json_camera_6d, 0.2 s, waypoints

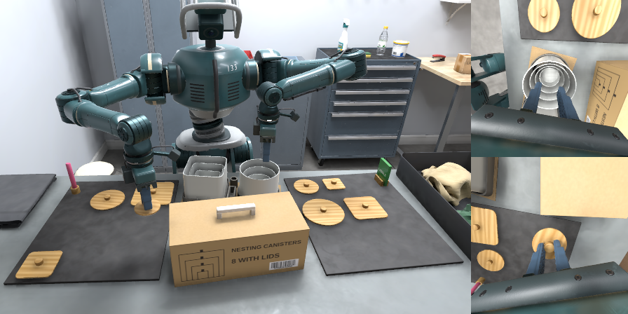R -233 118 860, 0 87 49, 43 44 -79, 18. L 101 -6 1080, -1 87 49, -7 49 -87, 31. Base. Camera 696, 0 -87 -49
{"right": {"position": [-0.233, 0.118, 0.860], "rotation": [0.902, -0.209, 0.378, 0.432, 0.443, -0.785], "gripper": 0.018}, "left": {"position": [0.101, -0.006, 1.080], "rotation": [0.997, 0.041, -0.061, -0.073, 0.491, -0.868], "gripper": 0.031}, "base": [0.000, 0.000, 0.000]}

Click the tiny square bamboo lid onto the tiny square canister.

{"right": {"position": [-0.193, 0.086, 0.878], "rotation": [0.902, -0.210, 0.378, 0.433, 0.449, -0.782], "gripper": 0.010}, "left": {"position": [0.146, -0.004, 1.093], "rotation": [0.997, 0.039, -0.061, -0.072, 0.485, -0.872], "gripper": 0.031}, "base": [0.000, 0.000, 0.000]}
